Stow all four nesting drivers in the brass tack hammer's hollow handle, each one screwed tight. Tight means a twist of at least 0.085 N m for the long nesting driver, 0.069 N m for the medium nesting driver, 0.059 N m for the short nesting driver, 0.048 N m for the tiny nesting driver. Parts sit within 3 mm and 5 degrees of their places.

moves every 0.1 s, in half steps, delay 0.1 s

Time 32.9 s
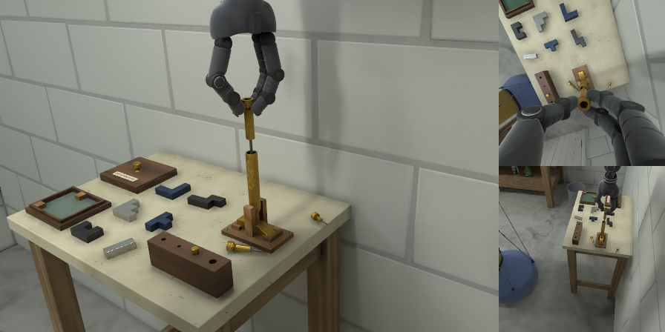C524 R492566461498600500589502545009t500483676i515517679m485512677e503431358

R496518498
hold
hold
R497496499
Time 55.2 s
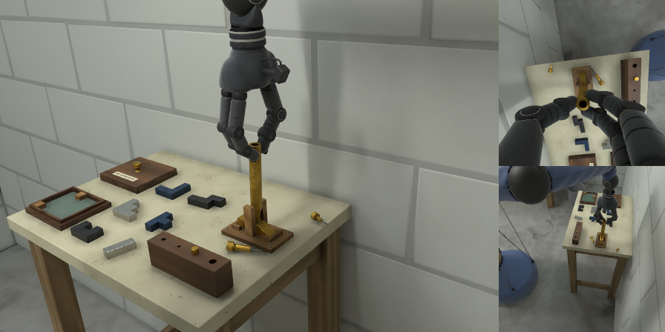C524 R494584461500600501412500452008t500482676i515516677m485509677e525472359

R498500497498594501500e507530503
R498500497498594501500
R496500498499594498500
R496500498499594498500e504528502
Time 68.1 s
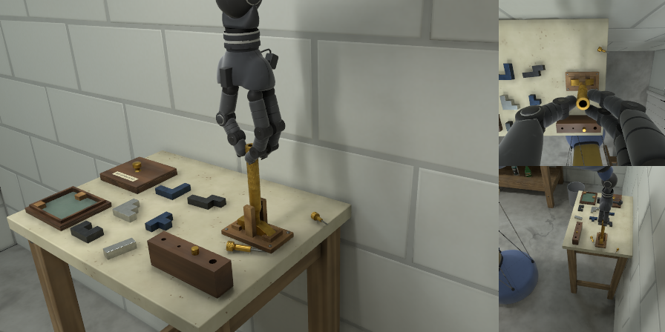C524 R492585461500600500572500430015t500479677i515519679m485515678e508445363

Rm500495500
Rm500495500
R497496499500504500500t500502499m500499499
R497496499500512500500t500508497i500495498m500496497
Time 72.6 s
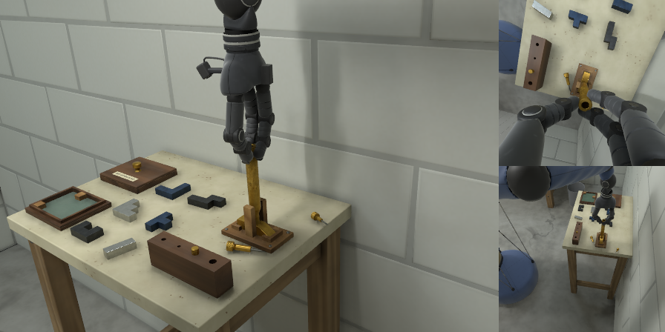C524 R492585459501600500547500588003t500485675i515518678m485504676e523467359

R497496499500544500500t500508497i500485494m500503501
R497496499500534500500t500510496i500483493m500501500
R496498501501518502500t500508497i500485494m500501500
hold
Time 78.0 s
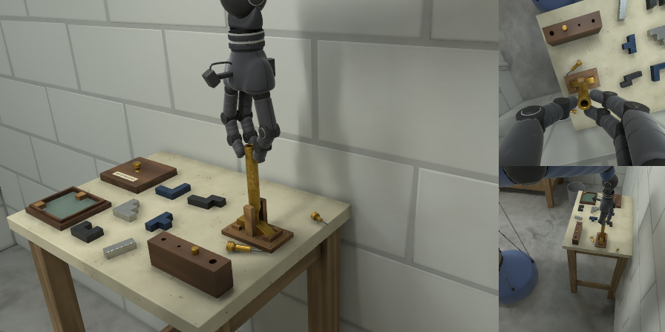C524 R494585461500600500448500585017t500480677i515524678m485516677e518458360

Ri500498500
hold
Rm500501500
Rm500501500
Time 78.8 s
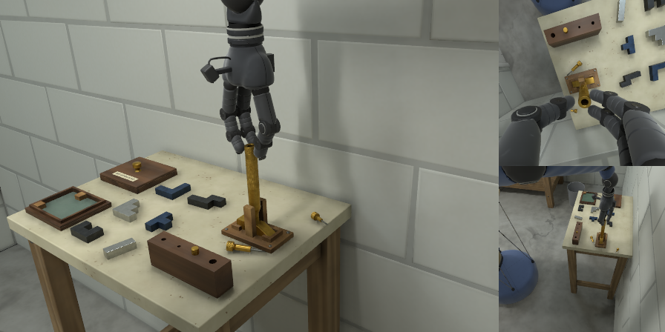C524 R492578460500600500450500587024t500476677i515523678m485522678e518452357

R431506442500520500500e515504486
R442566454498522501500e518544505
R466606477498524501500e516572521
R481622489498524501500e515584526
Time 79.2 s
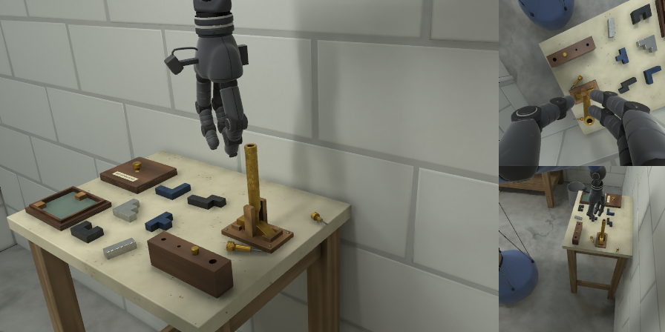C524 R482579451501600501462499592024t500476677i515523678m485522678e521454355

R487616492500520500500e512582523
R490598492500516500500e510576520
R490582492500514500500e506566517
R492564495502510499500e505548511
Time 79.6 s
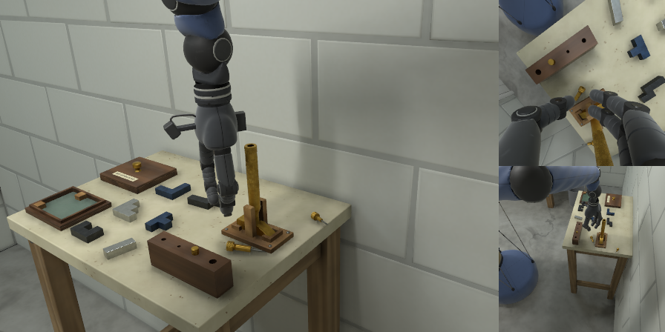C524 R479608449500600499479501598024t500476677i515523678m485522678e523475362

R493552497e500540512
R494532499e502528506
R497518499e502520503
R499506498e501510502
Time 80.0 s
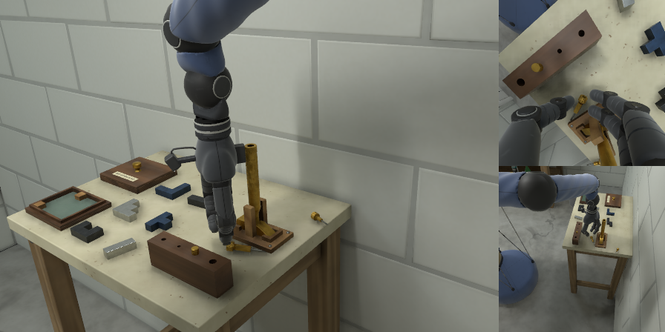C524 R478618448501600500482500598024t500476677i515523678m485522678e523480363

R499500498500502500500
hold
hold
R498498501
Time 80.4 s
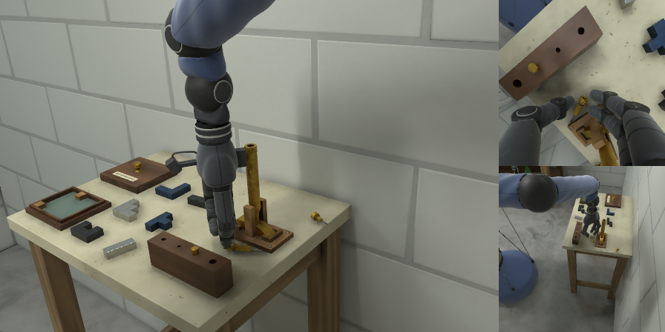C524 R478619448500600500482500598024t500476677i515523678m485522678e523480363

R499502503500498500500
R499506503
R500508500500498500500
R500508500500496500500
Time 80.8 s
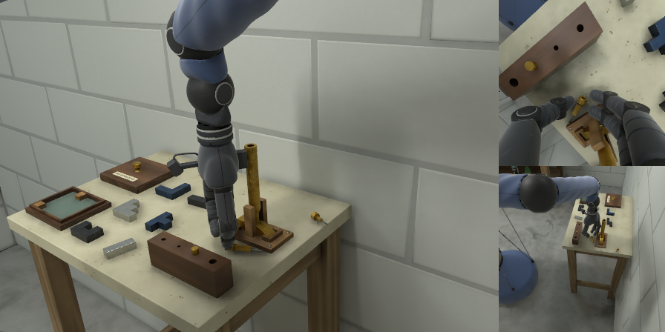C524 R479621449500600500481500598024t500476677i515523678m485522678e523482364

R499508503
R498508501
R497508499
R498508501
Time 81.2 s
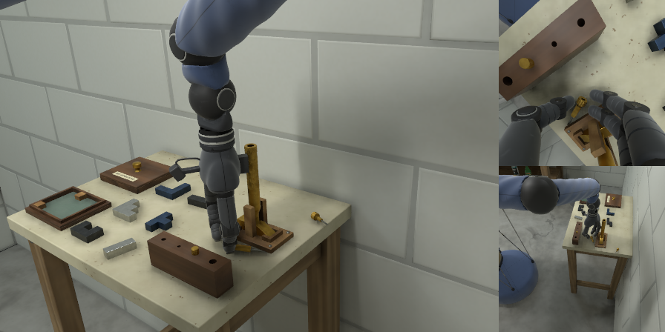C524 R479623449500600500480500598024t500476677i515523678m485522678e523483364

R498508501
R497508499
R497506499
R499506498
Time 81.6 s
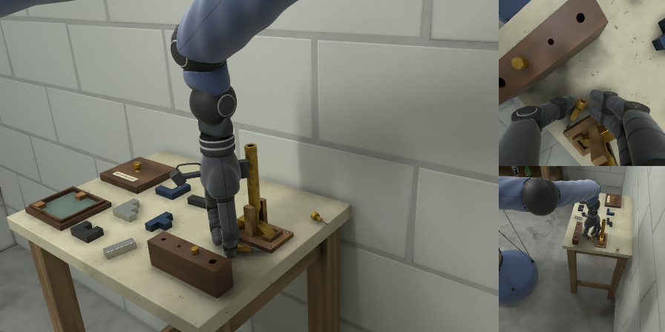C524 R479625449500600500480500598024t500476677i515523678m485522678e523485365

R497498499
hold
hold
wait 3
R500494500
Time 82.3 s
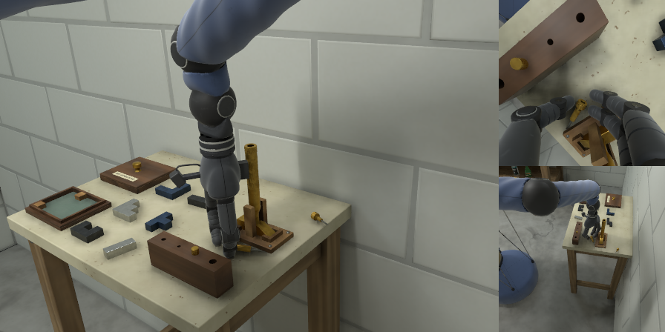C524 R479625449500600500480500598024t500476676i515523678m485522678e523485365

R500484500
R497472499
R497468499
R497474499
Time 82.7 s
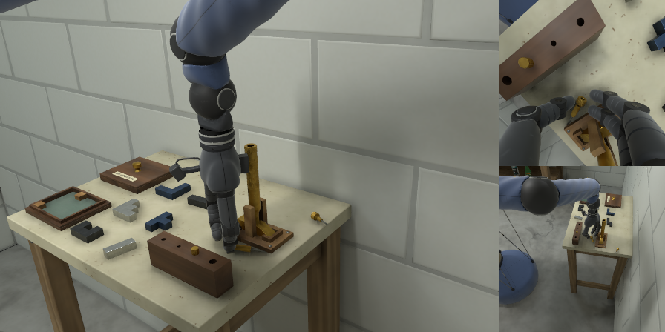C524 R479621449500600500480500598024t500476677i515523678m485522678e524482364

R496484498
hold
hold
hold
R488484525508474505500t500491500i500508500m500509500
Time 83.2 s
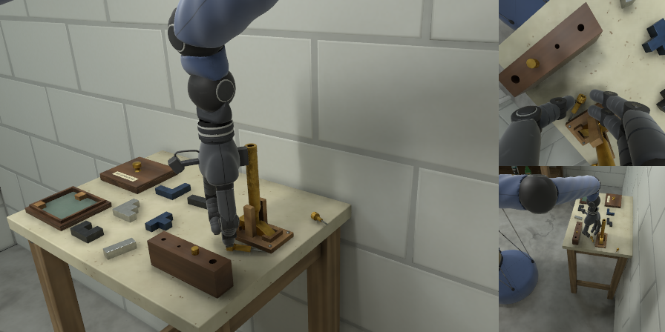C524 R479619449500600500480500598024t500476677i515523678m485522678e524481363

R475470550515450512500t500483500i500517500m500518500e497486499
R472470552518442512500t500477500i500524500m500524500e503486493
R472480542521440510500t500474500i500526500m500527500e510494486
R480488532520452509500t500474500i500527500m500527500
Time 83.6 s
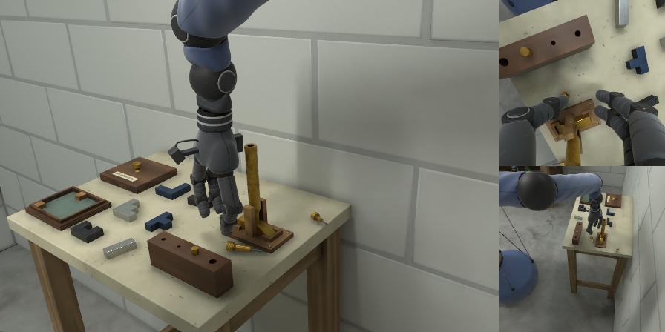C524 R474614459491599509447488584063t500456677i515542679m485542678e524478362

R488490525513466506500t500477500i500525500m500525500
R493492519509480503500t500484500
R494494513507490503500i500508499
hold
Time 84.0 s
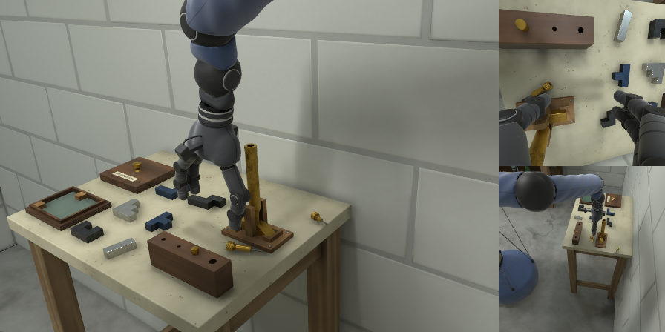C524 R472613464485598515430479568117t500430677i515569679m485569678e525478361

hold
R497498499
hold
R494500499
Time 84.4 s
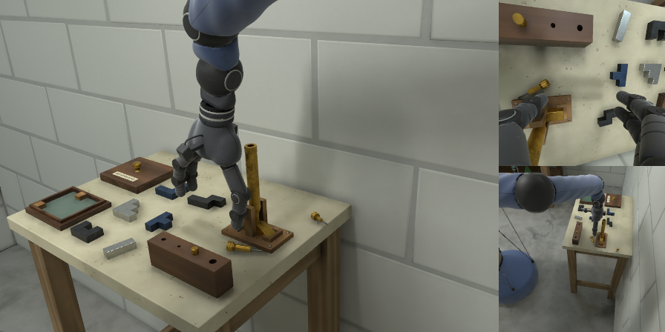C524 R472613464484597516429478567120t500428677i515570678m485570678e525478361

R479506497
R463514495
R456518495
R459518496e488512518
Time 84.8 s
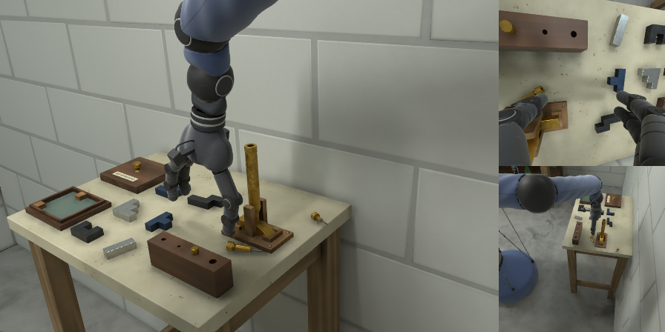C524 R465616464484597516429478567120t500428677i515570678m485570678e524481363

R473518496
R487516499
R494510499500498500500
hold
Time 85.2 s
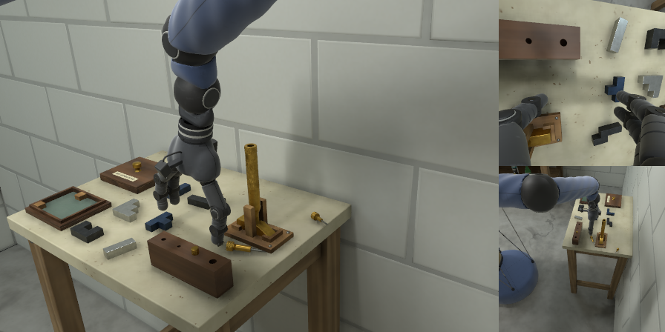C524 R462620463484597515429478567120t500428677i515570678m485570678e522482365

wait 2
R497498499
R497504499
R497508499
R497508499
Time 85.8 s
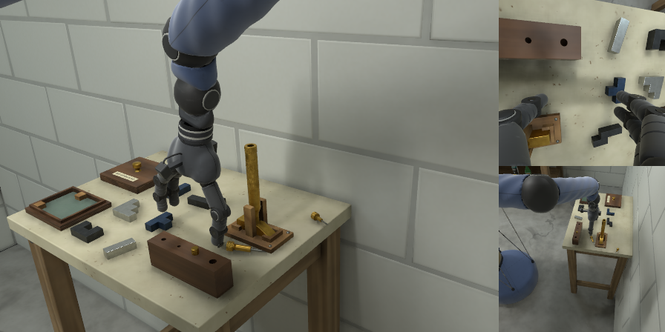C524 R462620463484597515429478567120t500428677i515570678m485570678e522483365

R497506499
R497506499
R497496499
R497496499t500500499
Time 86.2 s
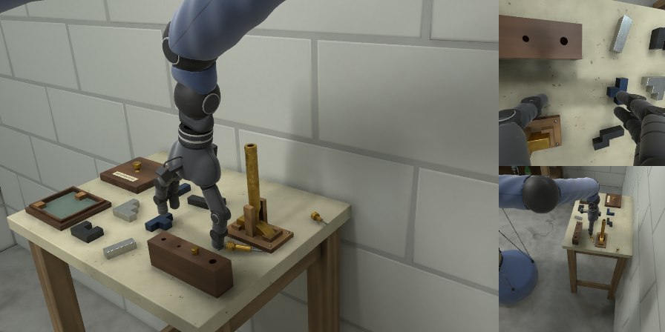C524 R462622463484598515429479567120t500428677i515570678m485570678e522484366

hold
hold
hold
hold
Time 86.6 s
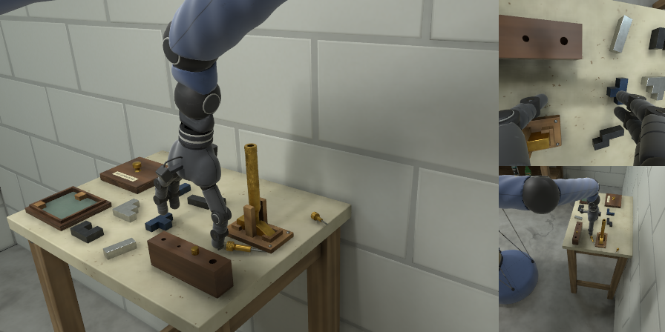C524 R462622463484598515429478567120t500428676i515570678m485570678e522484366

R499488498t500500501
R499476498
R497464499
R497460499
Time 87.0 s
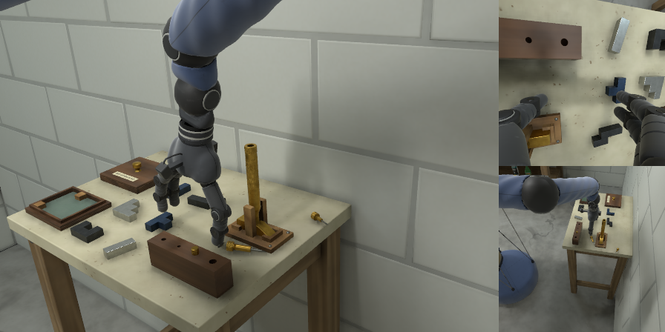C524 R462619463484597515429478567120t500428677i515570678m485570678e523483365

R498472501
hold
hold
hold
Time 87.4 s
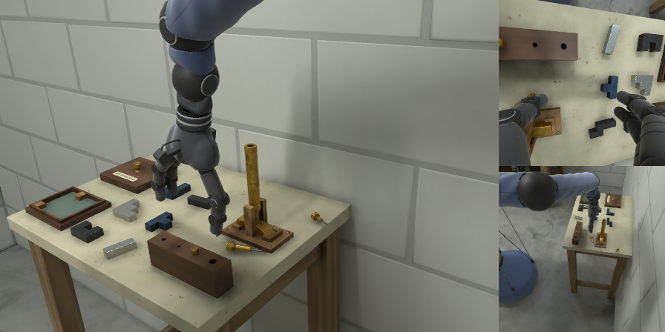C524 R462614463484597515429478567120t500428677i515570678m485570678e523480364

R524502475490528495500t500504500i500496500m500496500e500500500
R548506452480554491500t500512500i500488500m500488500e504498495
R552506452479560490500i500488500m500488500e503506498
R545508459481556489500t500508500i500488500m500488500e495510508
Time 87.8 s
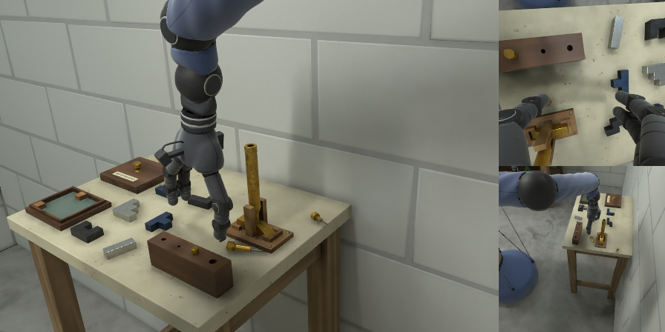C524 R469615457491599510448487585105t500436677i515563678m485563678e524479363

R533508467483544489500t500504500i500488500m500488500
R526504474489532490500t500504500i500488500m500488500
R517502482494520494500t500506500i500488500m500488500
R510500489496510498500t500508500i500488500m500488500
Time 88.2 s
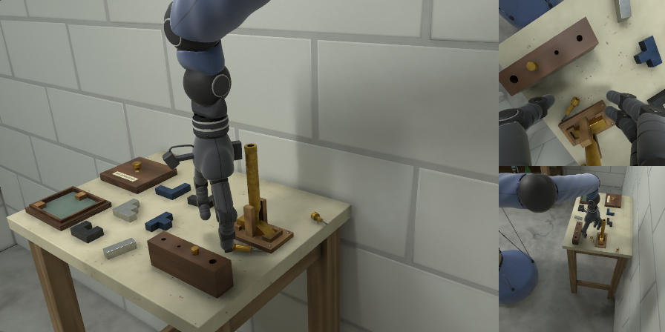C524 R477617450499600501476498597084t500442677i515549678m485549678e524480363

R503498493498504497500t500509500i500488500m500488500
Rt500511500i500488500m500488500
R497498499t500512500i500488500m500488500
Rt500512500i500488500m500488500
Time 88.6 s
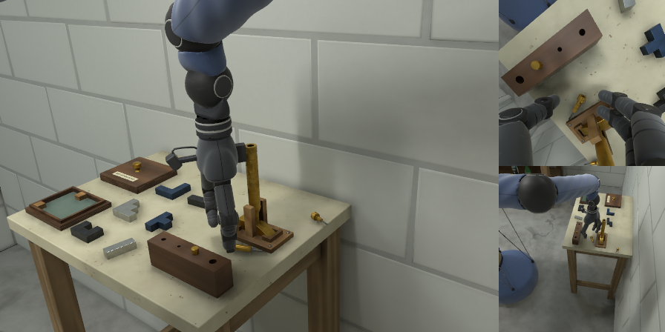C524 R478617449500600500479500598058t500454677i515534678m485534678e524480363

Rt500513500i500494500m500494500
Rt500513500i500495500m500495500
Rt500513500i500496500m500496500
Rt500505498i500494499m500494499
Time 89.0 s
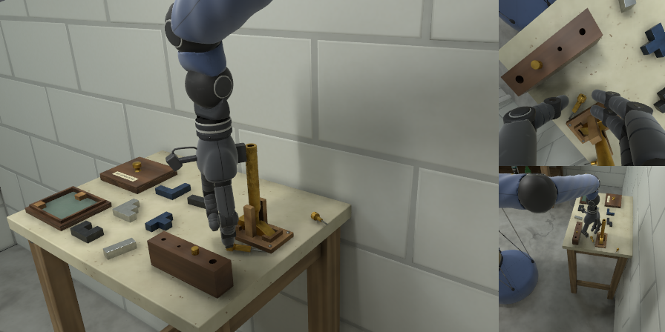C524 R478617449501600500479500598036t500468677i515526678m485526678e524480363

Rt500504500i500498500m500498500
Rt500506498i500496499m500496499
Rt500511497i500493498m500493498
Rt500500501i500501500m500501500
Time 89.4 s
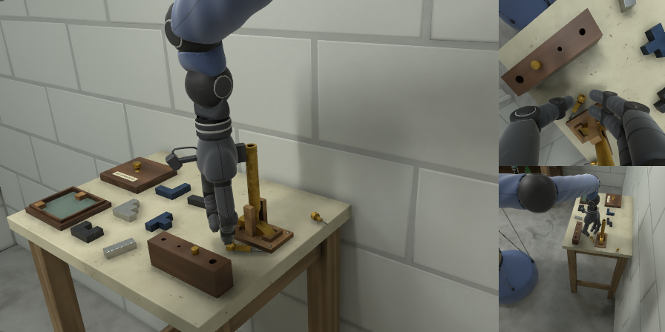C524 R478617449501600500479500598020t500478676i515521677m485521678e524480363

Rt500496502
Rt500495502
Ri500502501
hold
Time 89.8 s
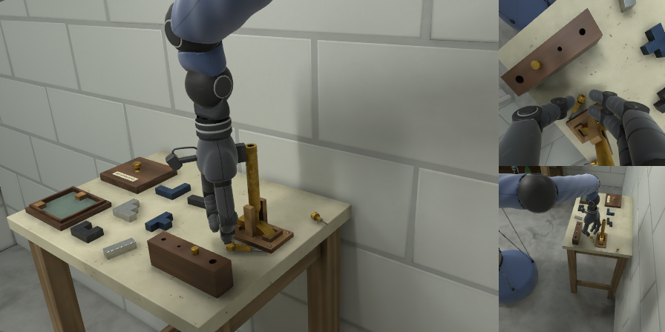C524 R478617449501600500479500598023t500476677i515522678m485522678e524480363

R498498501
R497502502
R495506503
R495508503500498500500
R495506503
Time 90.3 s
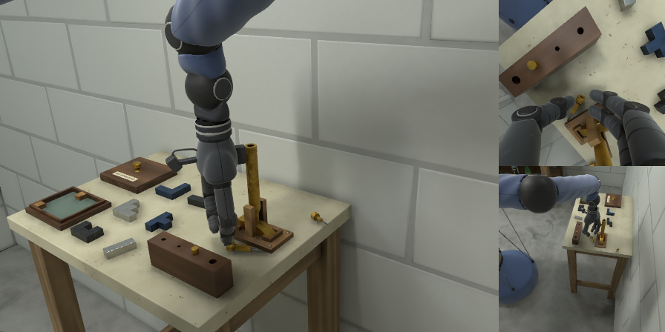C524 R478619450500600500478500598023t500476677i515523678m485522678e523482364

R496506501
R496508501
R497508499
R497508499
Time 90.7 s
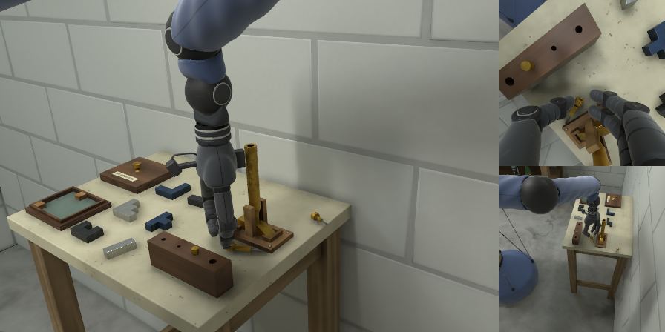C524 R478621450500600500478500598024t500476677i515523678m485522678e523483365

R497508499
R497508499
R498508501e498506504
R498508501e496502505
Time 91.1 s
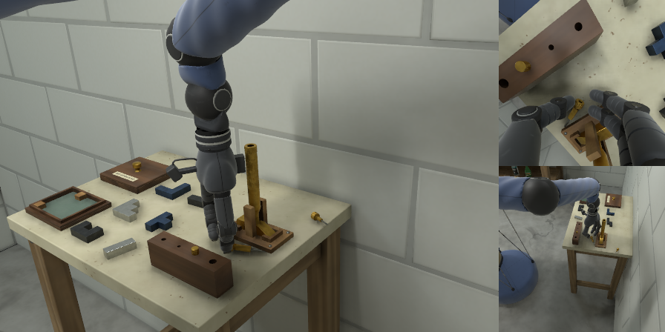C524 R478623450500600500478500598024t500476677i515523678m485522678e523485365

R497506499e499508503
R497506499
R497508499
R497508499
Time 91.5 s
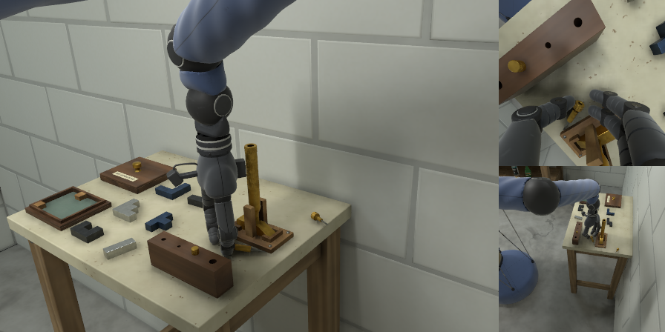C524 R478625450500600500478500598023t500476677i515523678m485522678e522486366

R497498499
hold
hold
hold
hold
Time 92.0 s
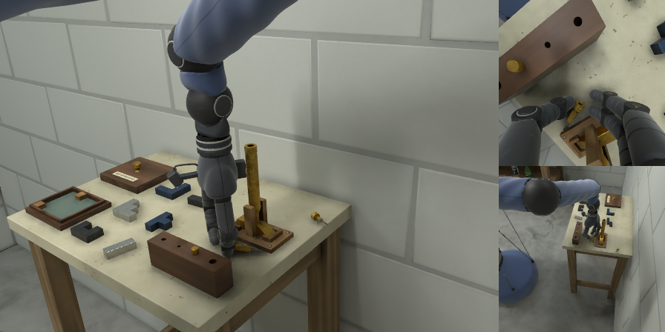C524 R478625450500600500478500598024t500476677i515523678m485522678e522486366

hold
R502498499
R506498498t500499500
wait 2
Rm500501501
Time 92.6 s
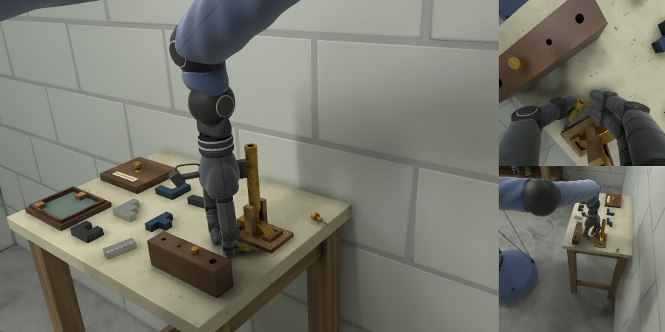C524 R478625450500600500478500597024t500475677i515523678m485521678e523486365

hold
Rt500504500i500495500m500498501
Rt500505500m500496501
Rt500505500i500495500m500496500
Rt500505500i500495500m500495500
R497498499t500505500i500495500m500494500
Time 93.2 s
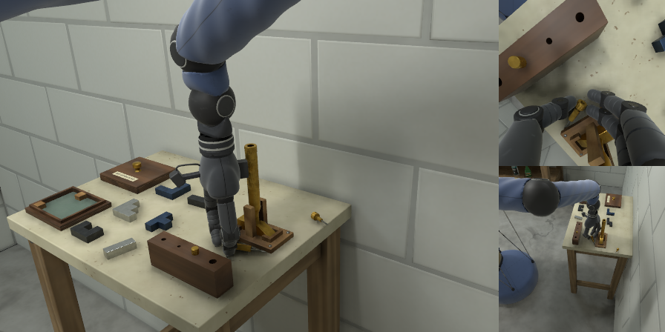C524 R479625450500600500478500598015t500480677i515518678m485518678e523486365

Rt500505500i500494500m500498500
Rt500500499i500494500m500500499
Rt500499499i500494500
Rt500502499i500499499m500497499
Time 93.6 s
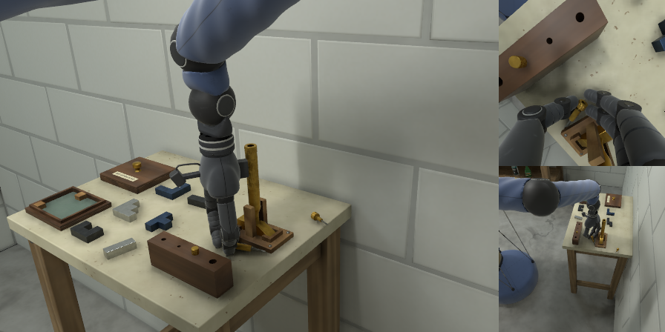C524 R479625450500600500478500598010t500482677i515511678m485517679e523486365

Rt500506499i500499499m500494499
Rt500510497i500497498m500492498
Rt500510497i500495498m500491497
hold
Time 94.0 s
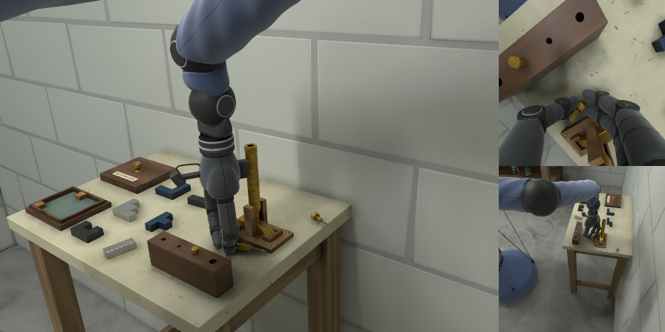C524 R479625450500600500478500598006t500484676i515508677m485517679e523486365

R497496499
R497484499m500490497
R497468499
R499450498505504504500
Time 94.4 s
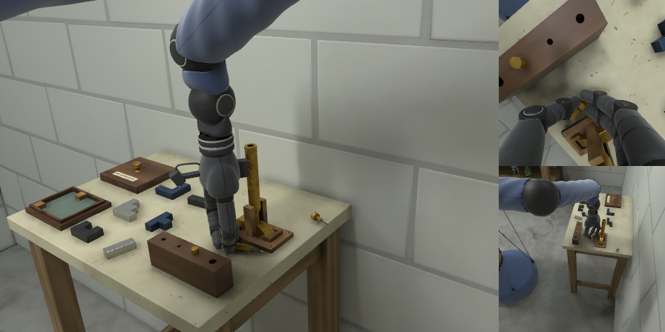C524 R479624450500600500478500598003t500485676i515505676m485517679e523485365

R499434496513508508500e537478450
R500418493523512516500m500489496e560480416
R501406494529518522500e572482391
R503406493530520528500e570484380
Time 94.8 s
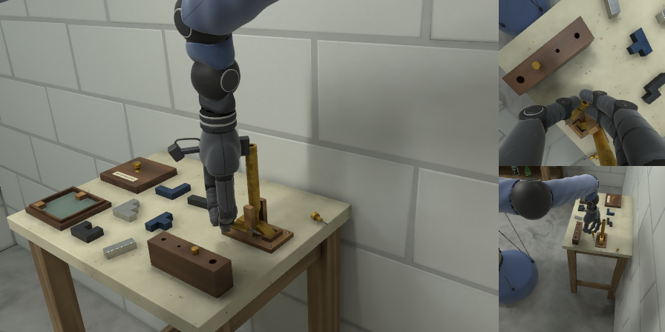C524 R479608449492599513486486598003t500486676i515505676m485517679e535478347

R501410494532520531500e571504370
R500414493533520533500e569528364
R502418492534520538500e564548360
R501416494533520540500e557558360
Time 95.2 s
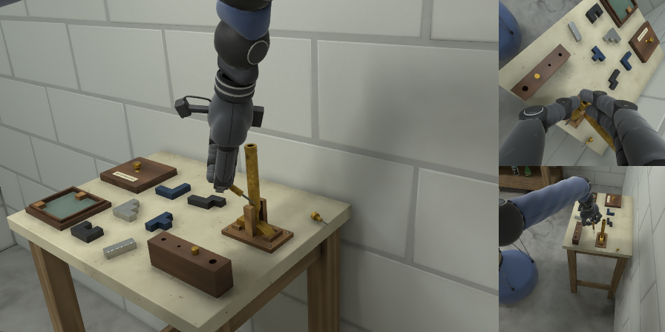C524 R479588449475589539507462592003t500486676i515505676m485517679e550481318

R503412493536520544500e549570359
R501408494539520549500e540578357
R505402497540518555500e528584367
R513400501538516559500e521586382
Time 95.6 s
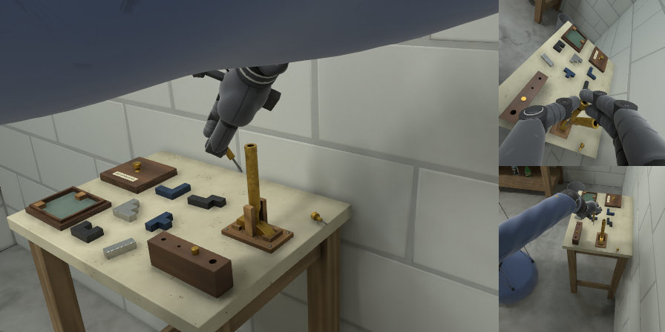C524 R479571448459567562533448579003t500486676i515505676m485517679e557491296

R536418519536512555500e511586419
R557450539534508552500e503590453
R559494543528506544500e498594482
R548532533522504534500e496584501
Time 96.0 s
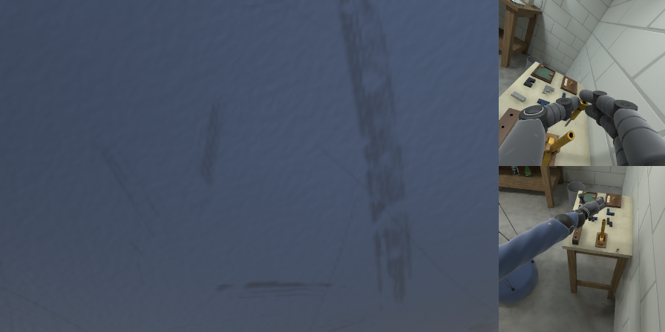C524 R488552454445526580564451560002t500486676i515505676m485517679e559511279

R528550518516502525500
R508546505513502516500
R497534499507502507500
R496520501m500488496
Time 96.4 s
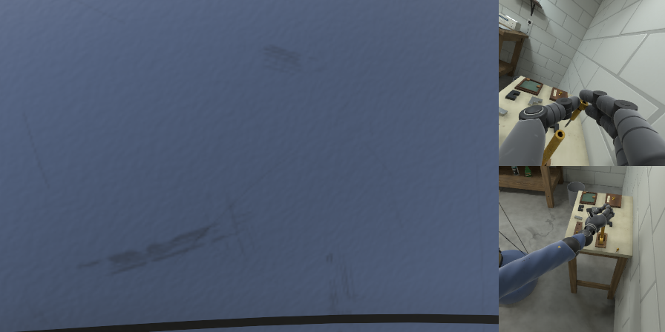C524 R494561458444510582572456554002t500486676i515505676m485517679e558523280

R497508499501502502500
R497502499
hold
hold
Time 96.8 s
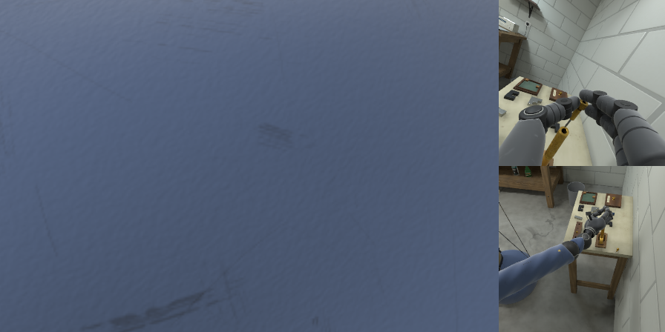C524 R494563458444509583573457553002t500486676i515505676m485516679e558524280

hold
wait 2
R496498501499500496500
R494500499501500490500
R493502500500498488500
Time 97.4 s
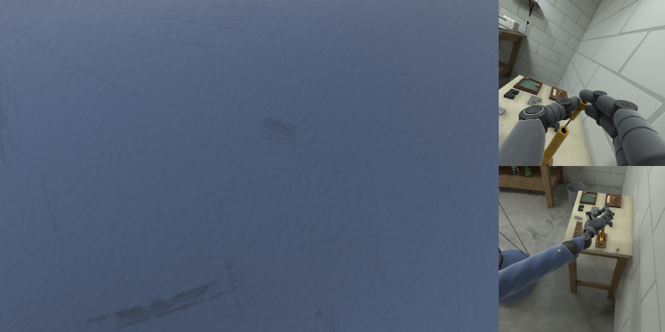C524 R494564458445510583571454553002t500486676i515505676m485516679e558524280

R494504499498500489500
R496506501499500491500
R497508499
R497508499
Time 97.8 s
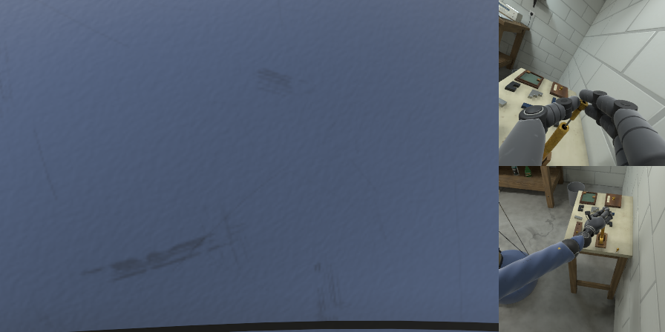C524 R493566458445514582568450554002t500486676i515505676m485516679e558522281

R497508499e499502503
R497508499e499502503
R497506499e498508501
R496508498e498510501
